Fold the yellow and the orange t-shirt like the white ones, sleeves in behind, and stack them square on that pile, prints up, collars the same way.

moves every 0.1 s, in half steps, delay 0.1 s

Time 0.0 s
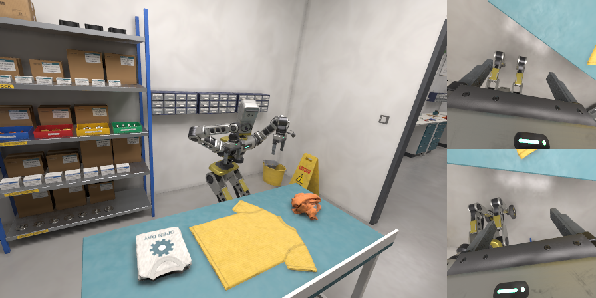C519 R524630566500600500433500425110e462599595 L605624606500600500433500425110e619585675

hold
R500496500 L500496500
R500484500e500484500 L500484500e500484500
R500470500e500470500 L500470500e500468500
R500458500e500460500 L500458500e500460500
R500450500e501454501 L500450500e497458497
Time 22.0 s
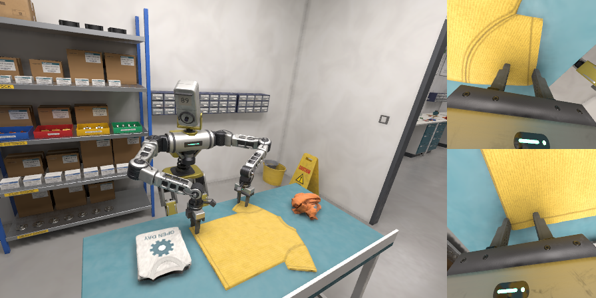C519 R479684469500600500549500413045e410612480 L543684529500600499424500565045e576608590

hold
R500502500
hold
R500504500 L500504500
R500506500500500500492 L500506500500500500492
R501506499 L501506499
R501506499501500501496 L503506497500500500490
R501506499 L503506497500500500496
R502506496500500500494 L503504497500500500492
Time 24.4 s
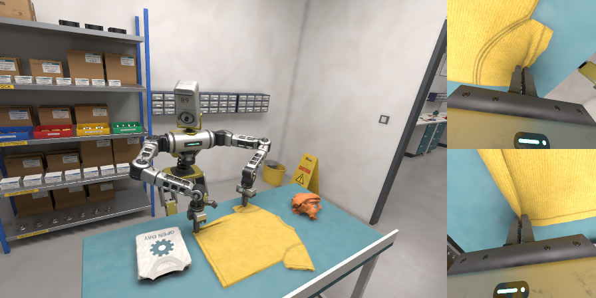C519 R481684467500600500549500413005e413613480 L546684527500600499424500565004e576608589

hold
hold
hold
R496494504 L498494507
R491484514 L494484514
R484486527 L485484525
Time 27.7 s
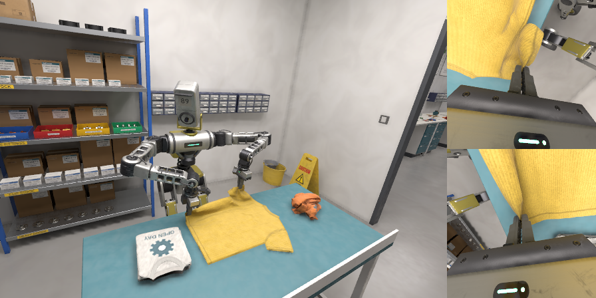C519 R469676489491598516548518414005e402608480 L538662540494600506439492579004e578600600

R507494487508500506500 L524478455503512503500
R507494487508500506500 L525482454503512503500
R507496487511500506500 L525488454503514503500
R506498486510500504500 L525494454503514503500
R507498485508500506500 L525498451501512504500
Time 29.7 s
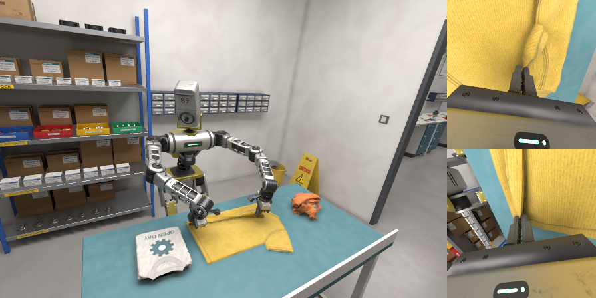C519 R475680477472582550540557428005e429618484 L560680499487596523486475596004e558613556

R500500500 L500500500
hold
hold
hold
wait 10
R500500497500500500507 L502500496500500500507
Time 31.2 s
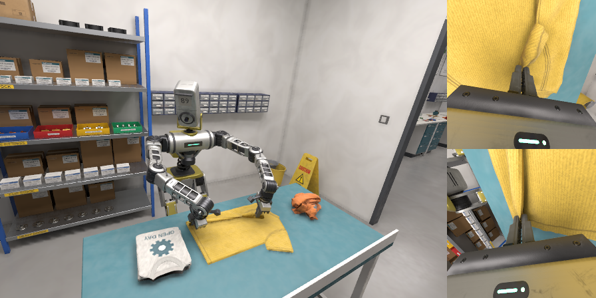C519 R475680477472582550540557428005e430618484 L560680499487597522486476596004e558613557

R503498494500500500518 L502498490500500500518
R506498492 L500498489
R506498492 L500500489
R509498486493500496500 L503500486494500497500
R512500478485500490500 L503500480489500494500
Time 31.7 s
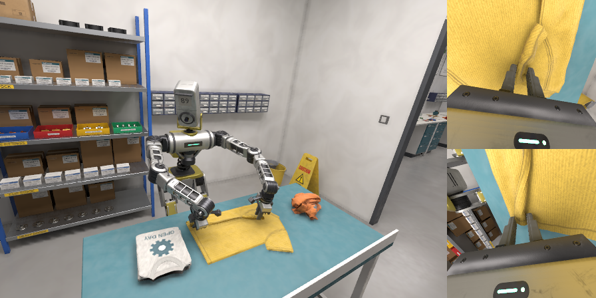C519 R477680475472582549540557428023e432618484 L560679496487597522485476596022e555613554

R512500475480500488500 L503498477487500493500
R513502476479500490503e485480493 L503500477487500493503e503488506
R513502476479500490500 L503502477486500491500
R513500476480500488500 L505500479487500493503
R513500476480500488500 L506500478486500494500
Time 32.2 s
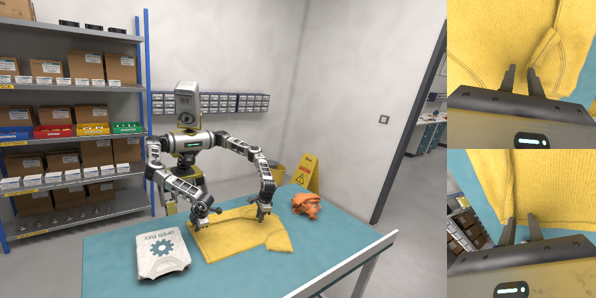C519 R481680468483593531545536418026e427614483 L561679490495599509484490598026e556611555

R513498473479500490510 L505496476486500494510
R512482472479500490500 L506482475487500493500
R513464471479500487510 L508466470487500493509
R512454469479500487500 L509458469487500493500
R511454471478500488500 L512454472489500494500
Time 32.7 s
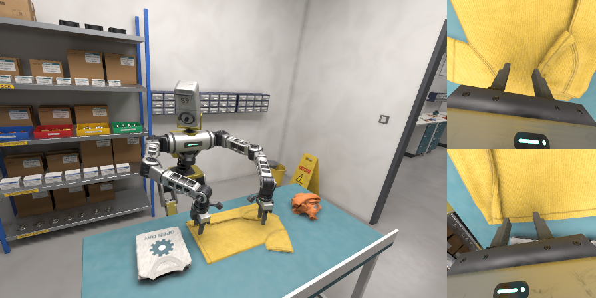C519 R484673460493599512548514413046e422608481 L563673482502600497484504599045e557608555

R503446486483500491500e475462497 L506446486496500498500
R493436504489500494500e468454498 L499438499504500502500
R487432512493500496500 L496432504508500503500
R487436512494500497500 L498436504507500504500
R493462507496500498500 L498462504506500503500
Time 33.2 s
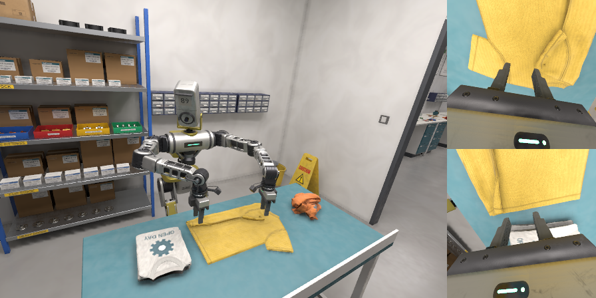C519 R483658459500600501548501413046e415599480 L564658481501600498484502599045e555602553

R498488504
hold
hold
R500500500 L500500500
hold
B504500501
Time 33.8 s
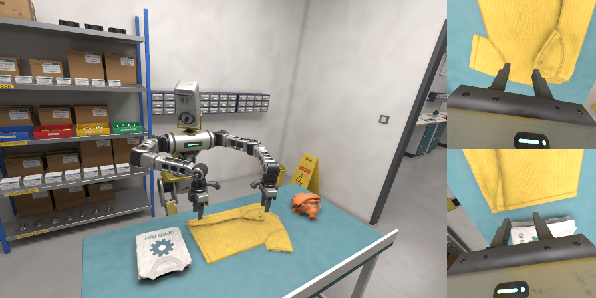C519 R482655460500600500549500413046e413597481 L564655481500600500484500599045e553600552

B515500501
B530500500
B543500500
B552500500
B556500500
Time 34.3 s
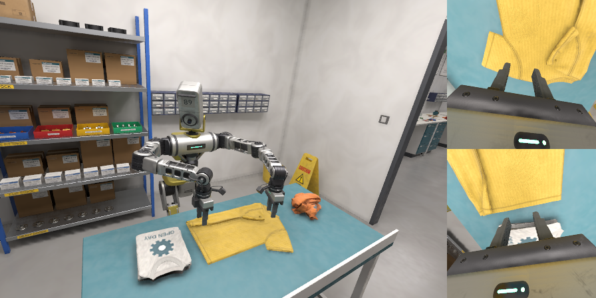C519 R491655445500600500549500413046e422597465 L573655466500600500484500599045e562600537

B555500500
B549500500
B538500500
B523500500
B508500500
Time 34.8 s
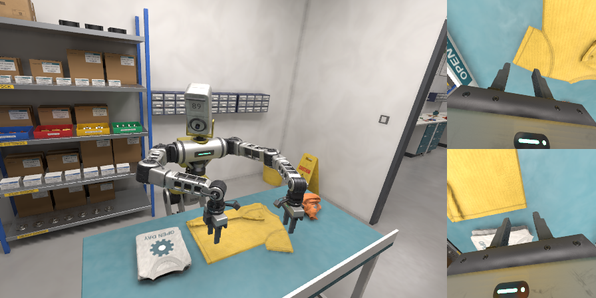C519 R502656424500600500549500413046e433597446 L584655445500600500484500599045e572600518

hold
hold
hold
hold
hold
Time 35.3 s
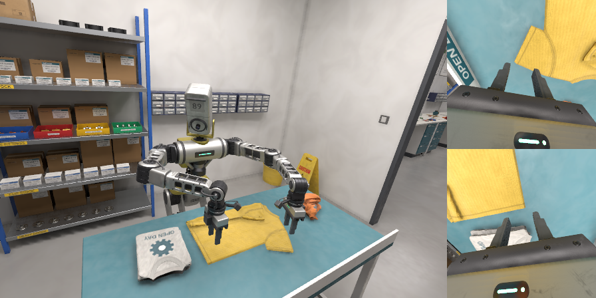C519 R503655424500600500549500413046e433597445 L584655445500600500484500599045e573600517

R499504501500500500497 L500504500500500500497
R496530504 L501530504
R494556508 L503558509
R493570510 L504570510
R493570510500500500496 L505568511500500500496
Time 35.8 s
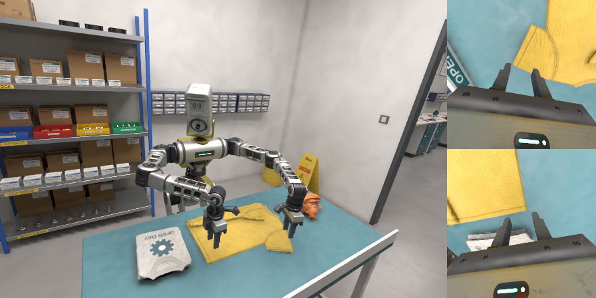C519 R501665426500600500549500413043e432602444 L585665447500600500484500599042e575606518

R491568511 L503568511
R493566510e494522500 L504568510500502500500
R496558507 L503560506e499524501
R500546503 L501548501
R500530500 L500528500
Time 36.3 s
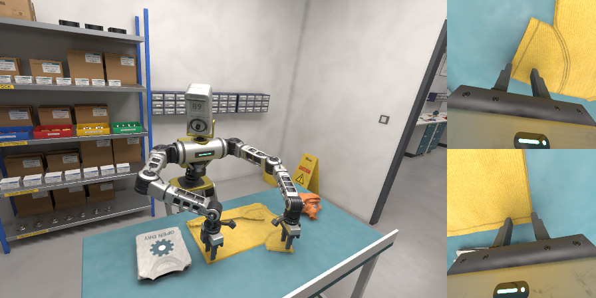C519 R500681428500600500549500413039e432608444 L585681449500600500485500599038e576612519

R500516500 L500516500
R500508500 L500508500
R500508500 L499508501
hold
R498504504500502500492 L498504504500500500492
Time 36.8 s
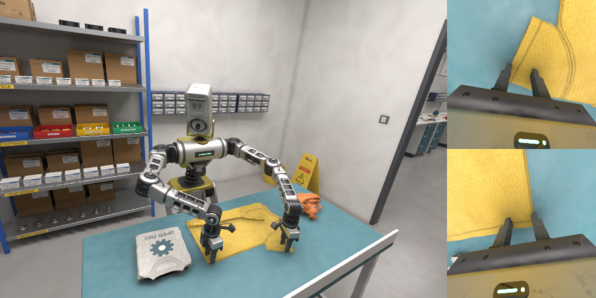C519 R500684428500600500549500413038e433610444 L585684449500600500485500599038e576615519

R497504506 L500504506
R497504503500500500497 L500504506501500501493
R498504504 L500504506
R497504506500500500494 L500504506500500500496
L498504507
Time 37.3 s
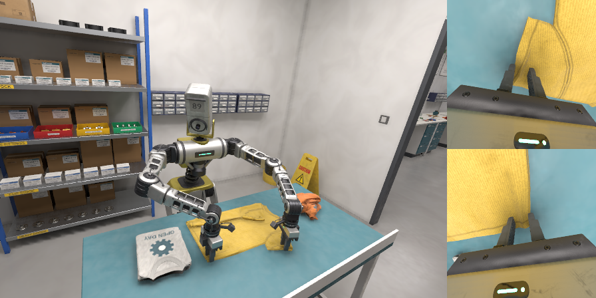C519 R499684429500600500548500412022e432610444 L585684450500600499485501599022e577614520

R497504503500500500497 L498504507501500499495
R496504504 L500504506
R496504504500500500494 L500504506501500501495
R497504506 L500504506
R496504504500500500497 L500506506501500501496
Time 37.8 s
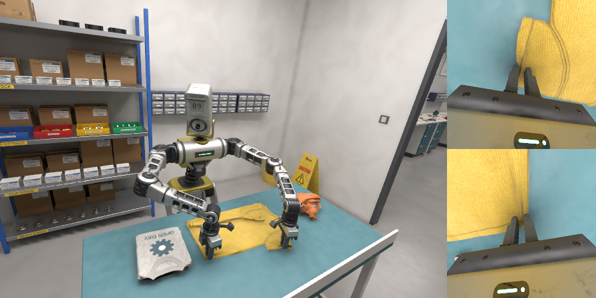C519 R499684430500600500548500412013e431610443 L585684451500600500485500599013e579614522

R496504504 L498504507
R497504503500500500497 L498504507500500500497
R497504506 L500504506
L500504506501500499503
R497504503 L500504506
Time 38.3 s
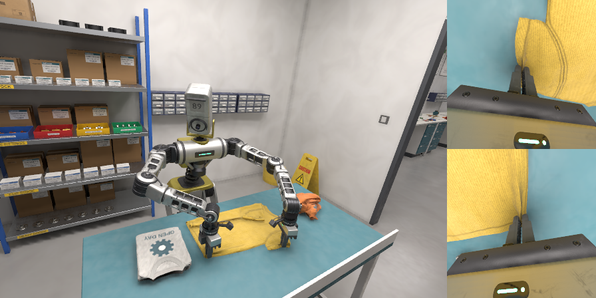C519 R498684431500600499548499412005e430610443 L584684452500600499485501599005e580614523

hold
L501504501501500501500
L501504501501500501495
hold
hold
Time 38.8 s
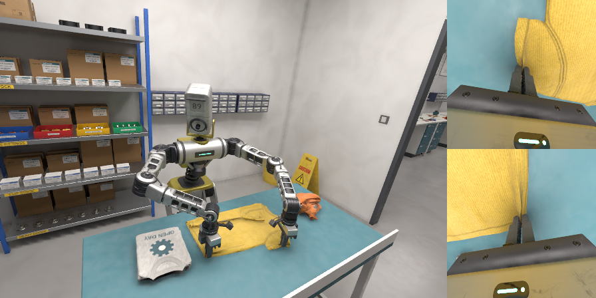C519 R498684431500600499548499412005e430610443 L585684453500600500485500599004e580614523

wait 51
R497496503499500499500 L497482508499494499500
R497486506494500497500 L493460515497488500500
R496480507493500496500 L491448520497486500500
R496478507493500496500 L488448522497486500500e525466529
R497480508493500496500 L487452527497488500500e522464532
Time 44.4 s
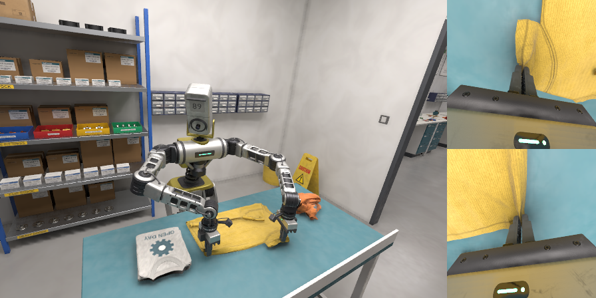C519 R498682432502600496548496413005e427608443 L583677456501600498478502598004e584610528

R496480510492500497500 L484454529497488500500
R494482511493500498500 L482458534497486500500
R494482511494500497500 L481460535497486500500
R493486513493500496500 L479464539497488500500
R493488513493500496500 L478468541497488500500
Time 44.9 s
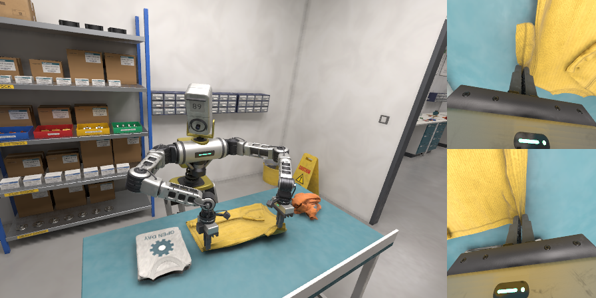C519 R496676435506599489548487413005e422605444 L578664465502600495465506593004e591601540

R493490513493500496500 L478474543497486500500
R494490514493500496500 L478480543499486501500
R493492515493500496500 L476484545499488501500
R493494515494500497500 L475490546497488500500e512490538
R493498515494500497500 L476496548497486500500e509488536
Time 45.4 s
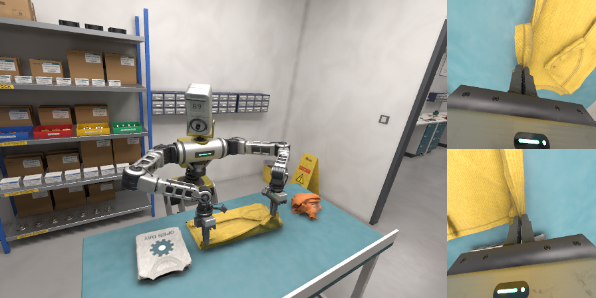C519 R494674439510598482547479414005e418603444 L572658477503600492454508588004e595598551

R493500515492500497500 L476500548497486500500e509496536
R491502514493500496500 L476506545497488500500
R491504514493500496500 L476512545497488500500
R493508515494500497500 L478518543497486500500
R494508514494500497500 L478522541497486500500
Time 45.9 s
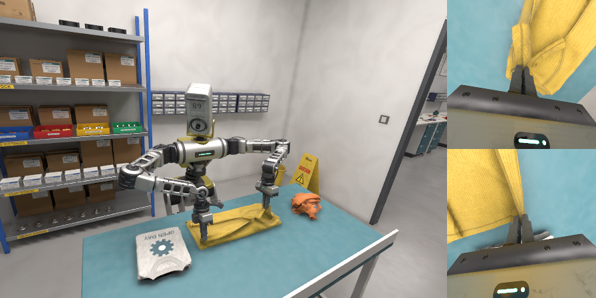C519 R492674443513596476546473416005e416603444 L566659489504599489444511582004e597598558

R494510511492500497500 L479528539497488500500
R494512511492500497500e500500500 L481532538497488500500
R494514511493500496500 L482536534499486501500
R496514510493500496500 L484538529499486501500
R494518508493500496500 L485542528497488500500e501510510
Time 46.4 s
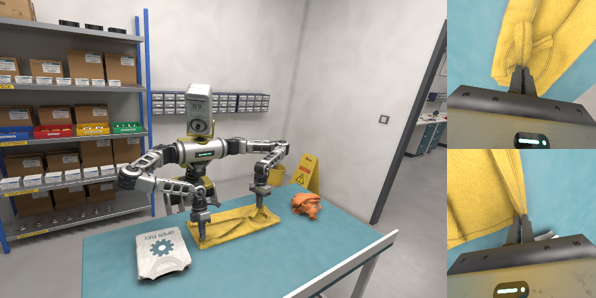C519 R491677446517594470545465418005e415604445 L560667499506599487434514574004e598602565

R496518507493500496500 L488544525496488498500
R496518507493500496500 L490546521497488500500
R497518506494500497500 L491546517497488500500
R500510503496500498500 L496528510499492499500
hold
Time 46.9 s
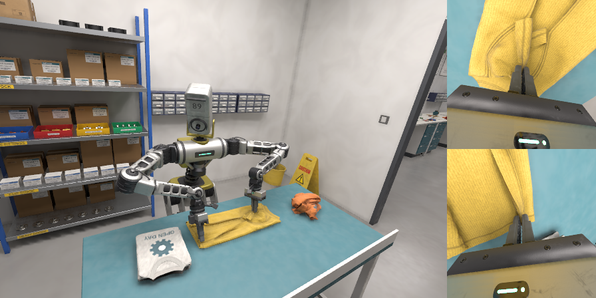C519 R489682448520591463544458420005e414608444 L557680506508599485426516565004e599607566

hold
hold
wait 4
R497502503511500506505 L497502503503500503510
R496504507522500512515 L496502504508500506516
R497502506525500515500 L494502506511500506500
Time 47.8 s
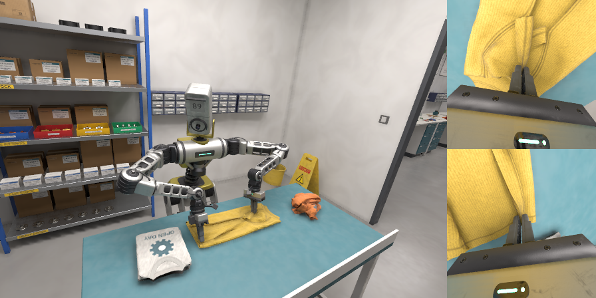C519 R489682449518593468545464418020e415607444 L556680506507599487425514565018e598607566

R496502507525500515500 L494500506510500504500
R494500514524500513500 L491500508510500504500
R491500520522500512500 L488500511511500506500
R488502522521500510500 L487502512511500506500
R487502524520500512500 L487502512511500506500
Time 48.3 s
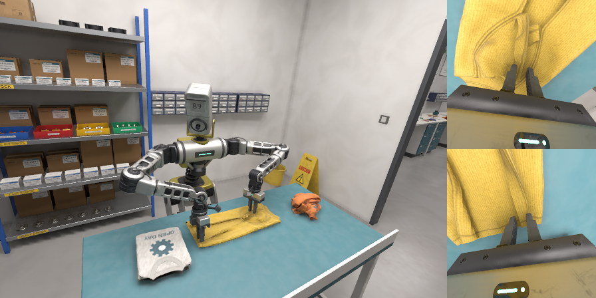C519 R487682453505599490548489413020e417607444 L554680508502600497425503566020e598607563

R488502522520500512500 L487500512511500506500
R487502521520500512503 L487500512511500506503
R487502521521500510500 L487500512511500506500
R488500522518500510500 L488498511511500506505
R488488520e500488500 L490486510508502506500e500502494
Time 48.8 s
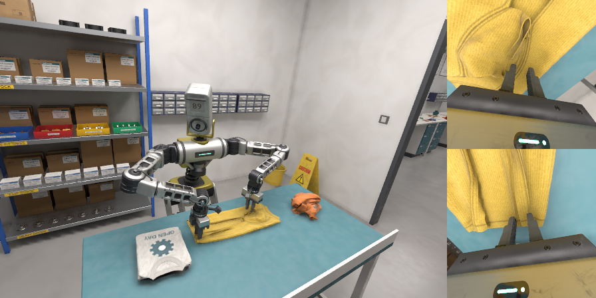C519 R484683459495599509548510413023e418608444 L551680512496600508425492566026e598607561

R491472517500500500500 L491472508504504504504
R491464514497500497500 L493466507503504503500e500476503
R491464514496500498500 L497462506503504503505
R488462520493500496503 L511454503500510500500
R485456528489500494500 L527448499494516497505
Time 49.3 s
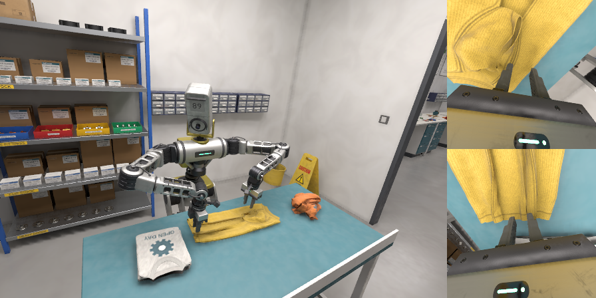C519 R481676463495599509548511413023e416603444 L549673514493599511427487567035e598604562

R484454529489500494500 L533444496492518497500
R485458528489500494500 L533448496492516497500
R491476517 L520468498496510498500
R497492506 L507490499
hold
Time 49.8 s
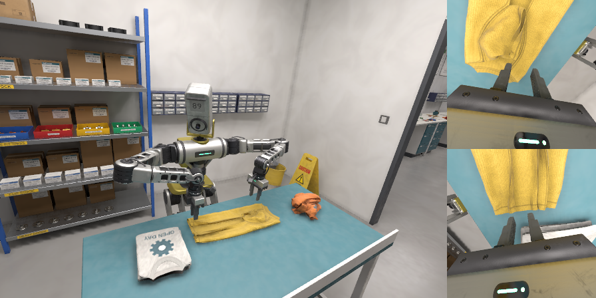C519 R478665470500600500549500413026e411598446 L556660513497600506437493578040e598600569

R500500500500500500500
hold
R503500500500502500500 L500500497500502500500
R520496506500514497500 L502496482500514503500
R535490513500524494500 L504492463498528507500
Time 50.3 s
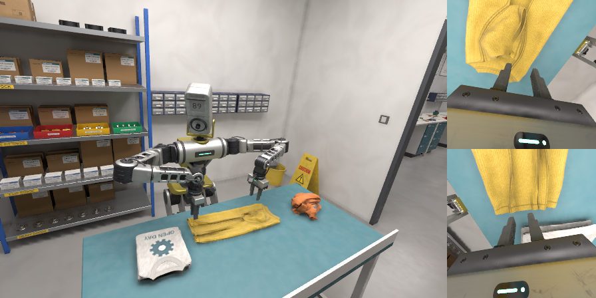C519 R478665470500600500548500412026e411598446 L556660513497600507438493578040e598600569

R542488515500528494500 L505492456498534507500
R543488517499530493500e545486498 L502492456498534507497
R545486515499530493500 L502490456498532507500
R544486514499530493500 L505490456498532507500e494490467
R542486515499530493500 L505490456497534506500
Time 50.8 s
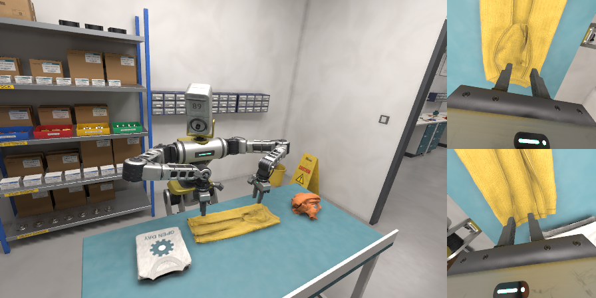C519 R490661474506600498521497402026e423595445 L557657501492599508466490594037e597599558

R542488515500530494500 L504490458497534506500
R544488514500530494500 L504490458498532507500
R544486514497530494500 L505492456498532507500
R542486515497528494500 L504492458500534506497
R542488515499528493500 L504490458500534506500
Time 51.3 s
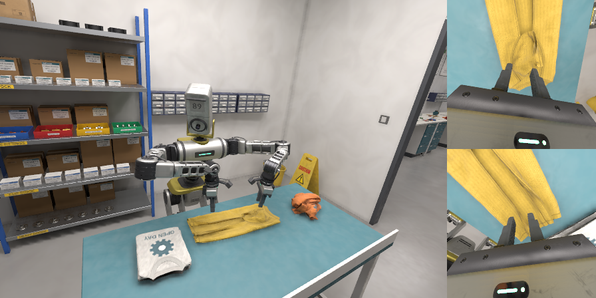C519 R502658478510599494492495400026e436592446 L559655489488599509498490600036e594599548

R542488515499530493500 L505490456498534507500
R542486515499530493503 L504492458498532507500
R542486515499530493500e541482514 L504492458497532506500
R542486512500530494500 L504490458497534506500
R541488514500530494500 L507490458498534507500
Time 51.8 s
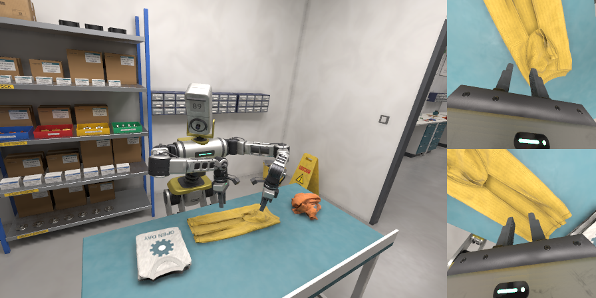C519 R514654482514598490464495407029e448589449 L560652477485598513530492595034e590599537

R542488515499530493500 L507490458498532507497e477496461
R542486515499528493500 L504492458498532507500e474494461
R541486514499528493500 L504490458497534506500
R541488514499530493500 L505490456497534506500
R544486514499530493500 L505490456500534506500
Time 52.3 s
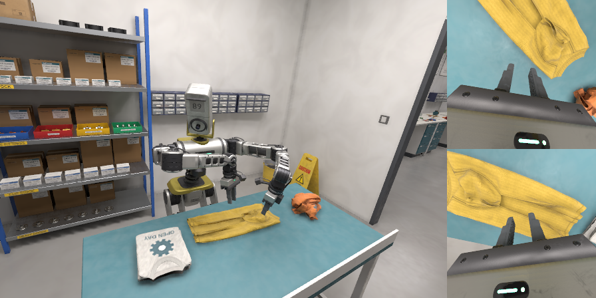C519 R524651486516598485441497419029e457587453 L561650466484597516556496583031e584599528

R544486514499530493500 L505492456500534506500
R538488514500526494500 L504492460497530506500
R522494509500516497500 L503496477498518504500
hold
R500500500 L501500499
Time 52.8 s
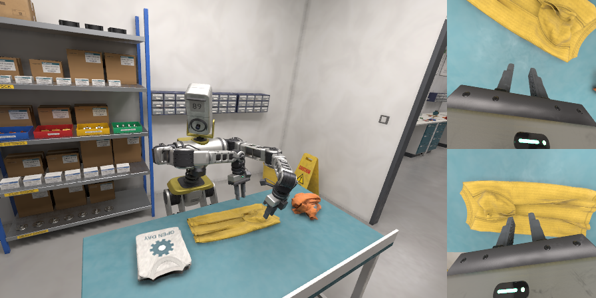C519 R534648489516597481423500436029e466585459 L562648456483596520576500564031e574599517

L501498499499500499500
hold
L500500500 B499500496
B497500489
B495500481
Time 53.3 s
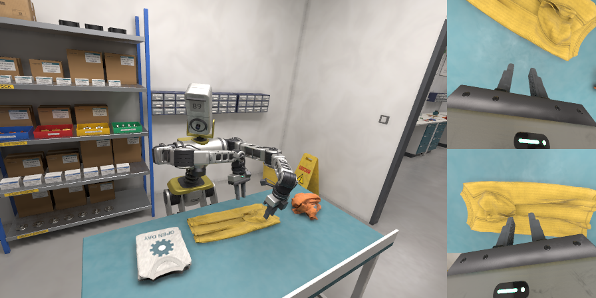C519 R534648489516597480423500436029e466585459 L562647456484597520577500564031e573599517

B494500473
R499500499 L497500500 B492500466
B490500459
B489501452
L499500499 B488501445
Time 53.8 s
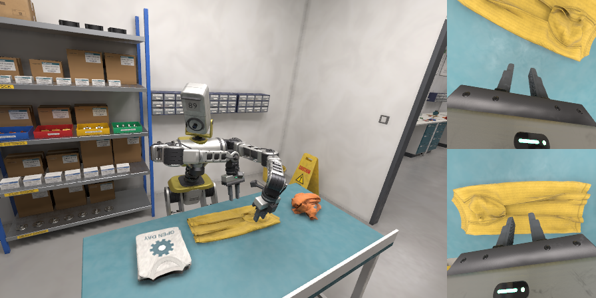C519 R524648485514597479416500445029e453585463 L548648449486597522584500555031e567599509

R500500500 B487501440
L497500500500502500500 B485501435
B484501431
B483501427
B483501423
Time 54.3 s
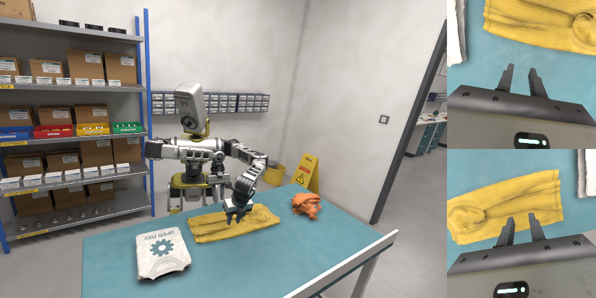C519 R500648482508597476405500469029e423585481 L514648441492597525595500530031e545599491

B482501421
B482501419
B482502418
B482502418
R500500500 B481501419
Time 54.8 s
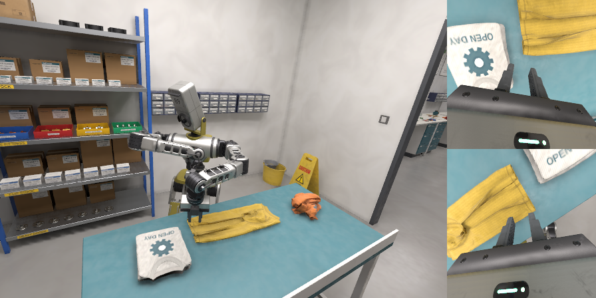C519 R475648484501597474400500496029e403585502 L477648441499597526600500503031e524599482

B482501420
B482501422
B483501425
B484501429
B485501433
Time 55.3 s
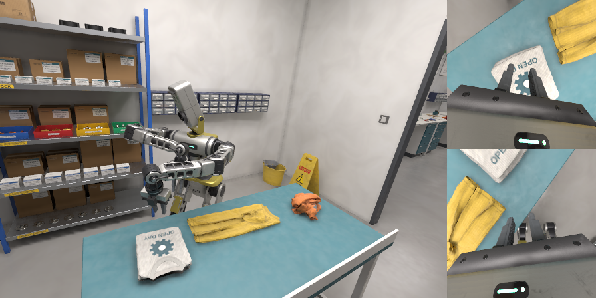C519 R450648495494597475404500526029e386585534 L439648453507597525596500473031e495599479

B486501438
B487501443
L501500499 B488501449
B490500456
B492500463
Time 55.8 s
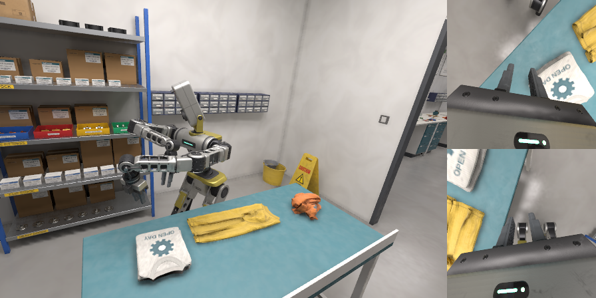C519 R433648509488597478413500549029e380585564 L412648471513597522587500450031e471599483

B494500470
R501500499 L501500499 B495500477
B496500485
R501500499 L501500499500498500500 B498500493
B496500497
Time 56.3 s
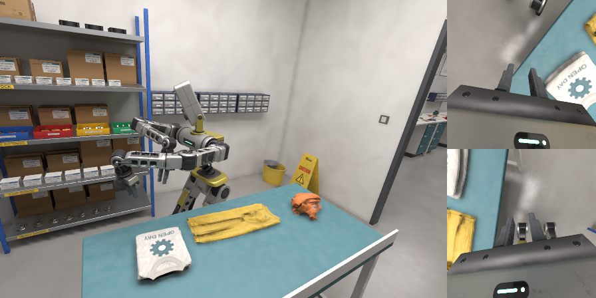C519 R427648516486597479418500557029e380585573 L403648480515597521582500442031e465599485

B488500497
B476500493
B464501489
B454501485
B447501483
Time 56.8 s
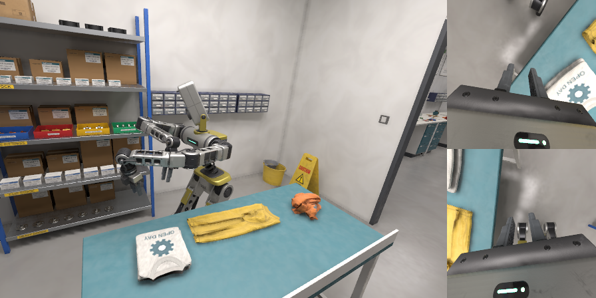C519 R432648523485597479419500559029e387585581 L407648487515597521581500441031e469599491

B441501482
B437501480
B435501479
B436501480
B438501481
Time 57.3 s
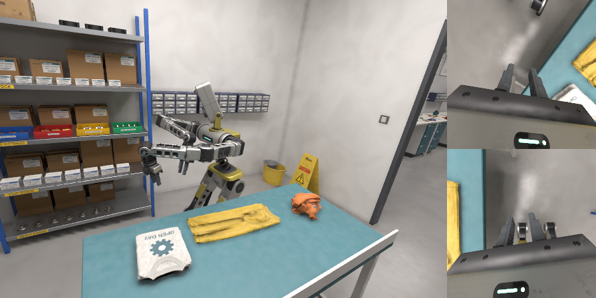C519 R454648551483597480424500565029e415585616 L426648518517597519576500435031e490599519

B442501482
B449501483
B457501486
B467501489
B477500493
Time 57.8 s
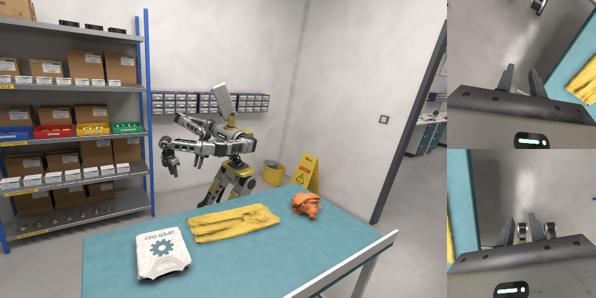C519 R472648572482597481428500570029e436585637 L442647540518597518572500430031e505599536

B489500497
B498500502
B503500508
B504500516
B505500525
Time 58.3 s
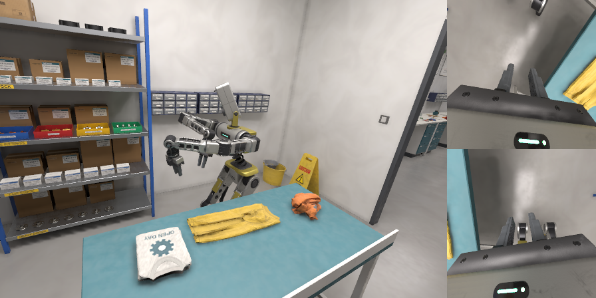C519 R475648574482597482428500570029e438585638 L446648542518597518572500430031e507599537

L501500499 B506500533
R501500499 B508500541
L501500499 B510500548
B511501555
B512501560
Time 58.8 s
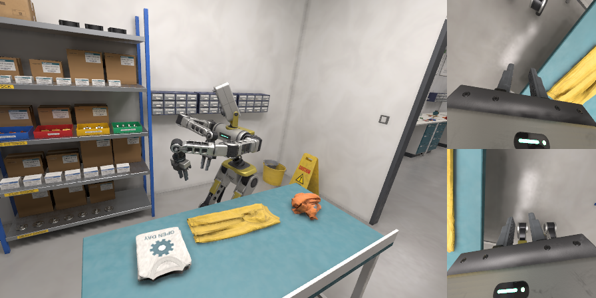C519 R483648564485597479419500559029e437585622 L457648529515597521581500441031e519599532

B513501565
B514501570
L501500499 B515501575
R501500499 B516501578
B517501580
